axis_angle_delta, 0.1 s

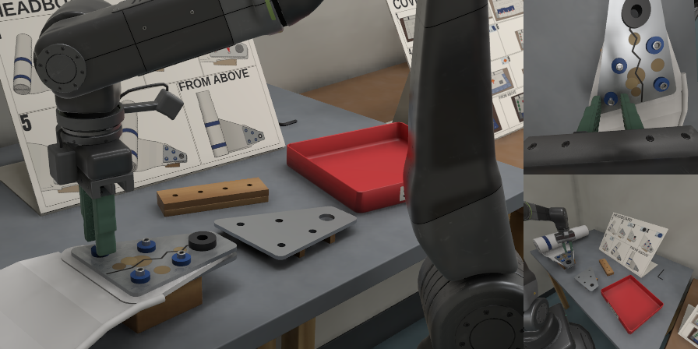R 323 324 76, 0 0 -100, -100 -3 0, 28. Base. Camera -519 575 530, 81 -44 -40, -47 -88 1

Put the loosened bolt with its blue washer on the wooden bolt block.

position: 0.0 0.1 -0.5; rotation: 0.00 0.00 -1.00 29.5
